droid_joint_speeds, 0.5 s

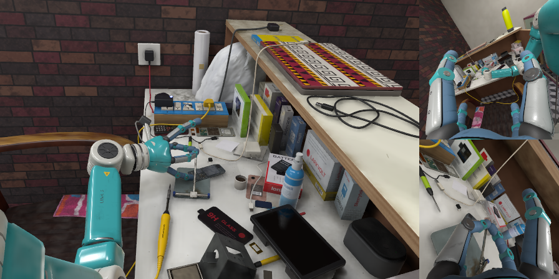R joints 27 14 3 85 -62 -75 153, 554 -532 87, 37 -92 -14, -92 -38 10, 0, tips 0 -5 120, 75 0 122, 0 5 122, -74 0 123. L joints 37 45 -15 137 -82 46 -85, 339 61 326, 8 -99 -7, -95 -10 31, 126, tips 0 73 123, 73 0 123, 0 -73 123, -73 0 123. Torso joints 362. Camera -131 -443 528, 85 -16 -51, -14 -99 7

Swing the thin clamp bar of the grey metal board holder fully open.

[0.02, 0.01, 0.01, 0.01, 0.12, -0.01, -0.24, 1.00, 0.000, 0.000, 0.000, 0.000, 0.000, 0.000, 0.000, 0.000, 0.000, 0.000, 0.000, 0.000, 0.00, 0.00, 0.00, 0.00, 0.00, 0.00, 0.00, 0.00, 0.000, 0.000, 0.000, 0.000, 0.000, 0.000, 0.000, 0.000, 0.000, 0.000, 0.000, 0.000, 0.000]
